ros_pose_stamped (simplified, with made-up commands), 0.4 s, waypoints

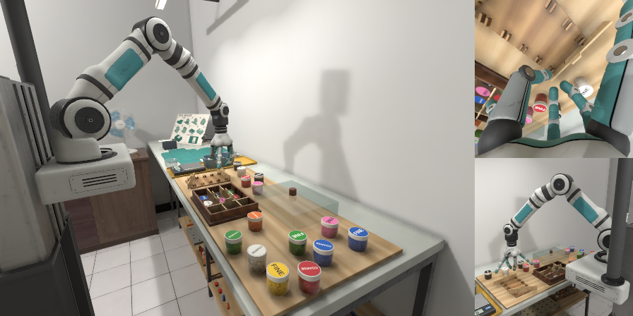R 579 235 963, 1 -1 -100, 96 -27 1, 23, tips 0 -19 147, 113 -37 129, 11 16 146, -12 16 147, -113 -37 129. Base. Camera 138 -745 1264, 45 85 -25, 88 -48 -4
pose: {position: {x: 0.5793, y: 0.2349, z: 0.9629}, orientation: {x: 0.796, y: 0.605, z: -0.001, w: 0.006}}
gripper: {position: 0.0227}
thumb: {thumb_x: 0.0000, thumb_y: -0.0191, thumb_z: 0.1466}
index: {index_x: 0.1128, index_y: -0.0365, index_z: 0.1289}
middle: {middle_x: 0.0112, middle_y: 0.0157, middle_z: 0.1464}
ring: {ring_x: -0.0118, ring_y: 0.0158, ring_z: 0.1471}
little: {little_x: -0.1129, little_y: -0.0367, little_z: 0.1291}
base: {forward: 0.0000, left: 0.0000, turn_left: 0.000}

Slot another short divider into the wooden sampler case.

pose: {position: {x: 0.5980, y: 0.2801, z: 0.9473}, orientation: {x: 0.726, y: 0.688, z: 0.002, w: -0.001}}
gripper: {position: 0.0229}
thumb: {thumb_x: 0.0000, thumb_y: -0.0186, thumb_z: 0.1467}
index: {index_x: 0.1129, index_y: -0.0365, index_z: 0.1288}
middle: {middle_x: 0.0118, middle_y: 0.0157, middle_z: 0.1466}
ring: {ring_x: -0.0120, ring_y: 0.0154, ring_z: 0.1465}
little: {little_x: -0.1123, little_y: -0.0371, little_z: 0.1287}
